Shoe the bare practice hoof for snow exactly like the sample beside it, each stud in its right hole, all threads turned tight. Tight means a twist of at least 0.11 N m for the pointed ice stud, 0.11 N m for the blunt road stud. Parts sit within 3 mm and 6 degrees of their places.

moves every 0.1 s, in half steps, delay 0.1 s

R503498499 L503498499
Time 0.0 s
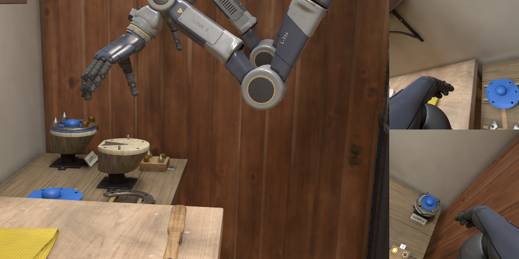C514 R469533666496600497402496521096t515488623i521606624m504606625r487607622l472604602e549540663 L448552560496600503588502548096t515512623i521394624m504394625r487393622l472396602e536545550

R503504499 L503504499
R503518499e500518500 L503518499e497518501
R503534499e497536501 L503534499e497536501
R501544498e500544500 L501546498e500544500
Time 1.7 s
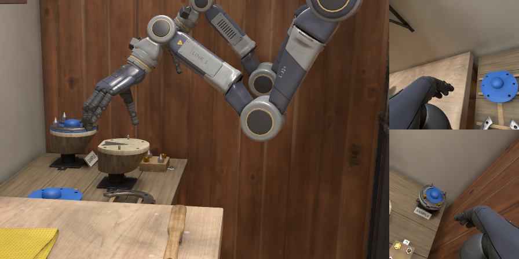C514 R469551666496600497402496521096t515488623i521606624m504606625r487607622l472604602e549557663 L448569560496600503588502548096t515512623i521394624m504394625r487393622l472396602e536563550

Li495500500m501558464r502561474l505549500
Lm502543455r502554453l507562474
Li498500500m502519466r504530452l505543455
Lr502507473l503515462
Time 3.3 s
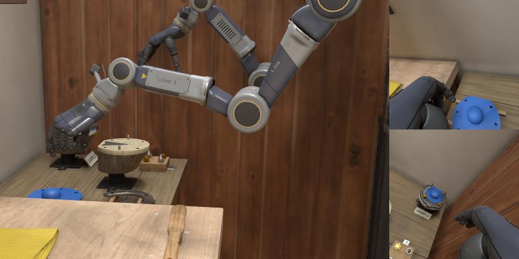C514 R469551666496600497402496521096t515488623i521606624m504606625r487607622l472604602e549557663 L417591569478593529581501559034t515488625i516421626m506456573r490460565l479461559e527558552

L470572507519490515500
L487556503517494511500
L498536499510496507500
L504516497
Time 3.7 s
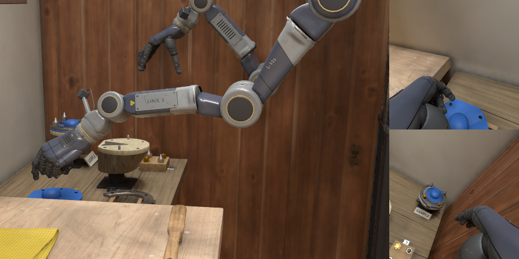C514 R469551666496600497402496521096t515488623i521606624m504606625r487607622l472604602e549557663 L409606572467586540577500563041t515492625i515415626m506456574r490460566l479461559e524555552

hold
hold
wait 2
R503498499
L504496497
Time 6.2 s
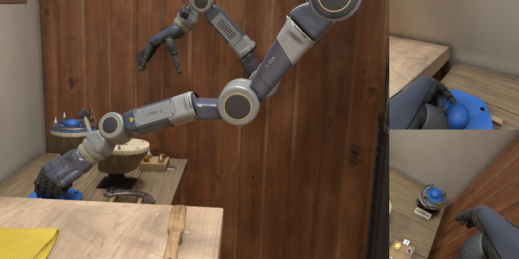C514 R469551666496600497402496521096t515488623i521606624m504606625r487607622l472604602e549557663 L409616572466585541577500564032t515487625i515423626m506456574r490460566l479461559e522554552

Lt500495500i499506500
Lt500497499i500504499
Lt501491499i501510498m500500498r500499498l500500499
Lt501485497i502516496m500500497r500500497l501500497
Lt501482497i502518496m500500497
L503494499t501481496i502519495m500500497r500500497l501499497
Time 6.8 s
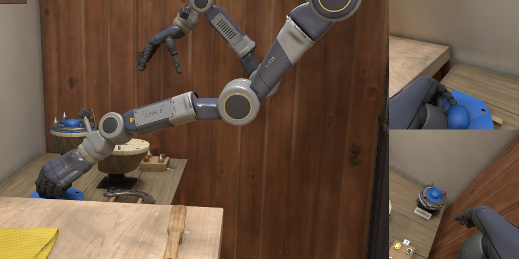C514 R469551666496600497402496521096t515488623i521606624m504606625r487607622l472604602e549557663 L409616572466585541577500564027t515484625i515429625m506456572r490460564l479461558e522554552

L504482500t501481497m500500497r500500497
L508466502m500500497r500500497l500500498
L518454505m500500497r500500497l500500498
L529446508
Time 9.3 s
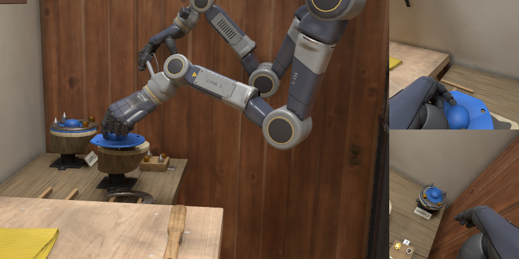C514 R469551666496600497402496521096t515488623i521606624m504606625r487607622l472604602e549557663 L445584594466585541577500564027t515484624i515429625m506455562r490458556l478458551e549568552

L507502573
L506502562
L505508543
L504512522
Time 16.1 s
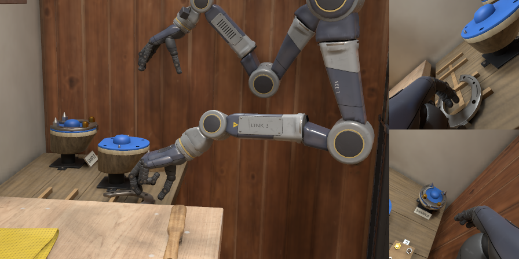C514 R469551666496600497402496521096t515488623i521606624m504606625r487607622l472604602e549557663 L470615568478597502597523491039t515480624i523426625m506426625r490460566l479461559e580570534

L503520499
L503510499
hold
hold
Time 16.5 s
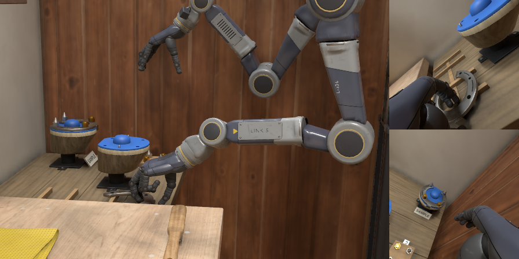C514 R469551666496600497402496521096t515488623i521606624m504606625r487607622l472604602e549557663 L471619568477597502597523491039t515480624i523426625m506426625r490460566l479461559e580570534

L507502499t500496500i500504500m500504500
L512506499
L510504498t500496500i500504500m500504500
Lt500496500i500499500m500499500
hold
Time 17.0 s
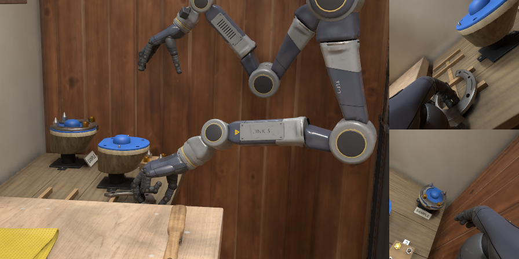C514 R469551666496600497402496521096t515488623i521606624m504606625r487607622l472604602e549557663 L472619567477597503597523491033t515477624i523428625m506428625r490460566l479461559e581570533

Lt500497500
Lt500497500
Lt500497500
Lt500497500
Lt500497500
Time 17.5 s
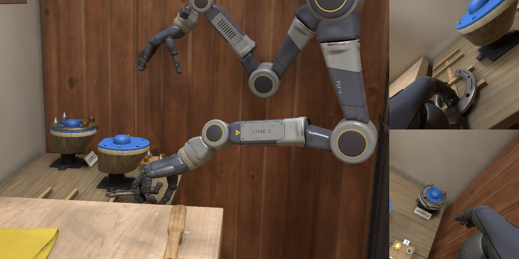C514 R469551666496600497402496521096t515488623i521606624m504606625r487607622l472604602e549557663 L472620567478597502597523491030t515472624i523427625m506427625r490460566l479461559e581570533

Lt500497500
Li500502500m500501500
Lt501487496i500507499m500507498r500500498l500500498
L500498500t502474490i499514497m500513496r500500497l501500497
L500490500t504466484i498518495m500517494
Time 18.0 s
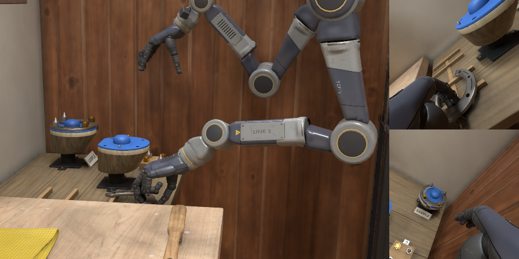C514 R469551666496600497402496521096t515488623i521606624m504606625r487607622l472604602e549557663 L472620567478597502597523491025t516469624i524429625m506429625r490460565l479461558e581570533

L500482500r500500497l501499497
L502472501t504467484i498519494m499517493r500500497
L501460503m498518493l500500498
L503440504r500500497l500500498
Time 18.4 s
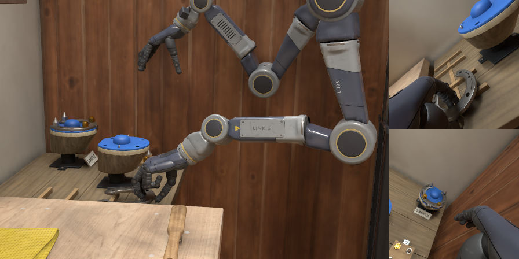C514 R469551666496600497402497521096t515488623i521606624m504606625r487607622l472604602e549557663 L472616568478598502597522491023t516467623i523429625m507429625r490460561l479460555e581570533

L502424505t504468485l500500498
L501412507
L500406509501500503500m500518493r500499498l500499498
L496406521
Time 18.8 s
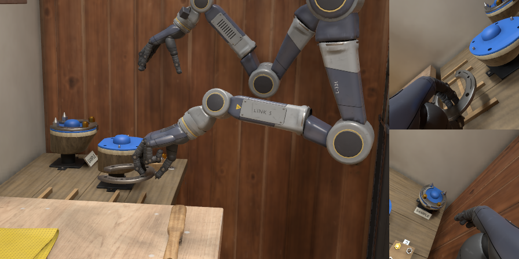C514 R469551666496600497402496521096t515488623i521606624m504606625r487607622l472604602e549557663 L472599569478597502597522491023t516467624i523429625m506429625r491460558l479460553e580570534

L494416537
L490442562t503468485r499499499l500499499
L486468583500500504500
L486486592
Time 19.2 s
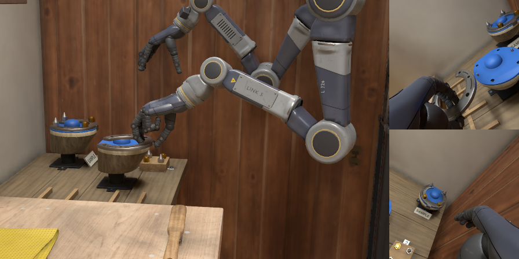C514 R469551666496600497402496521096t515488623i521606624m504606625r487607622l472604602e549557663 L470584580477597503597523492023t516467624i523429625m507429625r490459557l478459551e571571538

L486494592r500498499
L486498592
L487498586501500503500
L489504569
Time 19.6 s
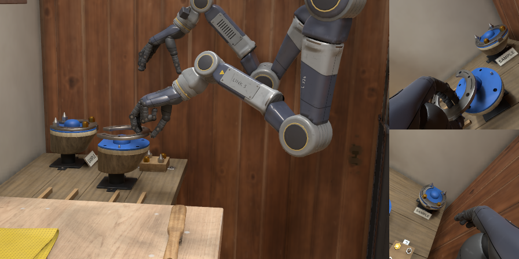C514 R469551666496600497402496521096t515488623i521606624m504606625r487607622l472604602e549557663 L466584600476597502597524492023t516467624i523429625m507429625r490457556l478458551e558570545

L493510553501500503500
L498518530
L499520511
L503514499501500503500
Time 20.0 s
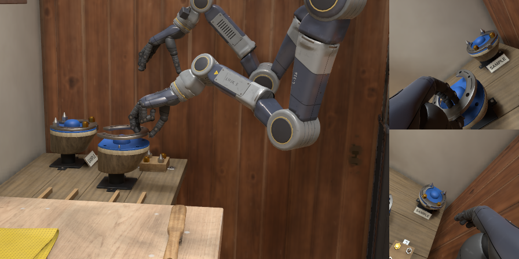C514 R469551666496600497402496521096t515488623i521606624m504606625r487607622l472604602e549557663 L464587611476597502597524492023t516467624i523429625m507429625r490457556l478458551e553569551

hold
hold
hold
L504500497498500504500
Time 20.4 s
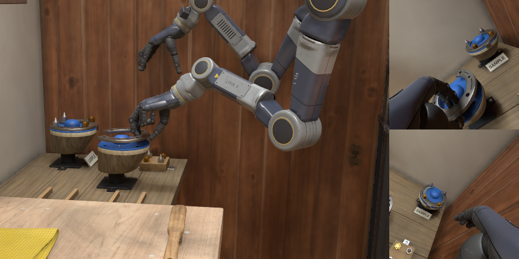C514 R469551666496600497402496521096t515488623i521606624m504606625r487607622l472604602e549557663 L464589611475597503597525492023t516467624i523429625m507429625r490457556l478458551e553569550

L504504497
L505504498498500504500
L504502497
L503504499
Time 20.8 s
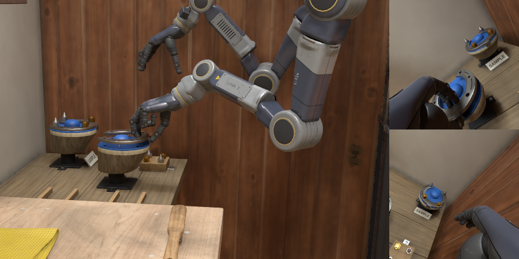C514 R469551666496600497402496521096t515488623i521606624m504606625r487607622l472604602e549557663 L465590610474597501596526491023t516467624i523429625m507429625r490457556l478458551e554569550

L501504498
L501504498
L501502498
L504500497
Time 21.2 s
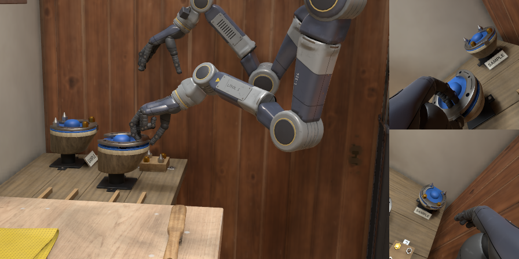C514 R469551666496600497402496521096t515488623i521606624m504606625r487607622l472604602e549557663 L464592610474597501596526491023t516467624i523429625m507429625r490457556l478458551e554569550

hold
hold
L501496498
L501498498500500500500t503476490i499514496m499514494
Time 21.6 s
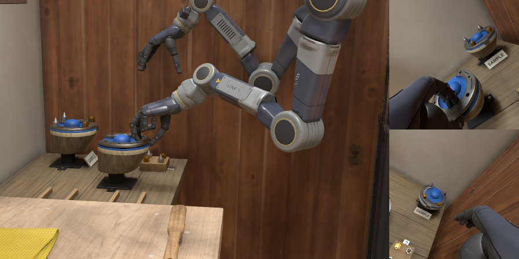C514 R469551666496600497402496521096t515488623i521606624m504606625r487607622l472604602e549557663 L465592610474597501596526491023t516467624i523429625m507429625r490457556l478458551e554569549

Lt501491497i500505499m500505498
Lt500501500i500499500m500499500
Lt500502500i500498500m500498500
Lt500502500i500497500m500497500
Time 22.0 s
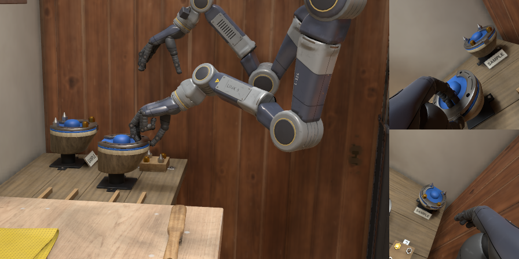C514 R469551666496600497402496521096t515488623i521606624m504606625r487607622l472604602e549557663 L464592610475597501596525491026t516470624i523428625m507428625r490457556l478458551e554569550

Lt500502500i500496500m500496500
Lt500502500i500498500m500499500
Lt500507500i500502500m500502500r500501502l500501502
L501496498r500502506l500502505
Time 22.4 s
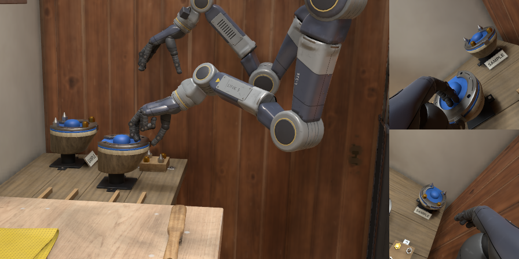C514 R469551666496600497402496521096t515488623i521606624m504606625r487607622l472604602e549557663 L465592610474597501596526491032t515472624i524425625m507425625r490457556l478458551e554569550

L503478499t500505500r500501504l500501504
L504456497m499501500r500503504
L506446488501502503500r500502504l500500502
L509448473501504503500t500501500
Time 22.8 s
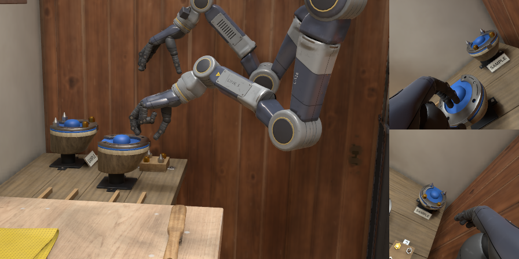C514 R469551666496600497402496521096t515488623i521606624m504606625r487607622l472604602e549557663 L465586610474596501596526491035t515478624i524428625m506428625r490460561l478460555e553569550

L518454448503506508500
L526456428505508512500t500501501r500500502l501500502
L530458412504510513500
L532458408503510515500r500499501
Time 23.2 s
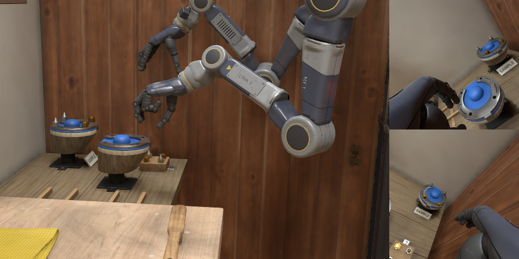C514 R469551666496600497402497521096t515488623i521606624m504606625r487607622l472604602e549557663 L469575598467594505593533487036t515479624i524428625m506428625r490461565l478460558e560571544

L532458408505510516500r500499501l500500501
L531458410506512514500
L529458414504510513500l500501501
L526462419503508513500
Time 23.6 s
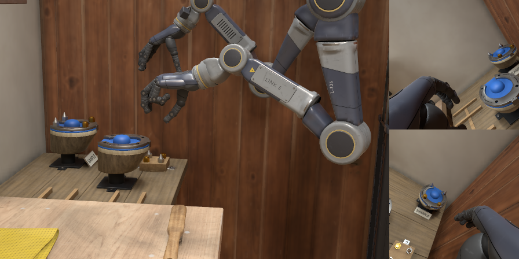C514 R469551666496600497402496521096t515488623i521606624m504606625r487607622l472604602e549557663 L475566578458590512588544481036t515479625i524428625m506428625r490460566l478460559e577570534

L520472439502506510500
L514482460503506506500
L507490481
hold
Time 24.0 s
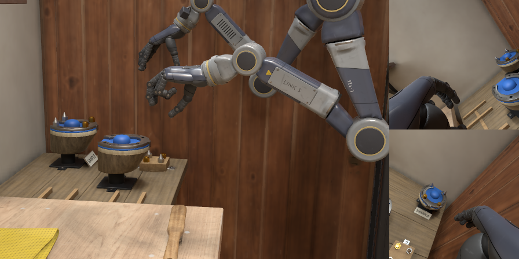C514 R469551666496600497402496521096t515488623i521606624m504606625r487607622l472604602e549557663 L478560566452586516584550478036t515479625i524428625m506428625r490460566l479461559e588568532

hold
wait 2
L503500499
L503502499
hold
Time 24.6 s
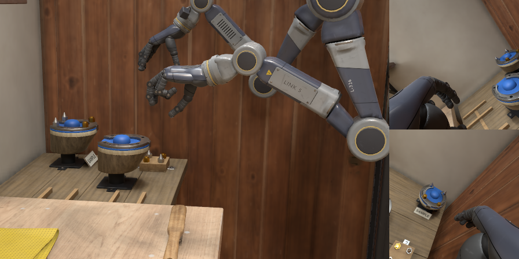C514 R469551666496600497402496521096t515488623i521606624m504606625r487607622l472604602e549557663 L478560566453587516584550478036t515479625i524428625m506428625r490460566l479461559e589568532

hold
hold
R503494499 L503496499
R503484499e500484500 L503484499e499484497
R503468499e503468499 L503468499e500466496
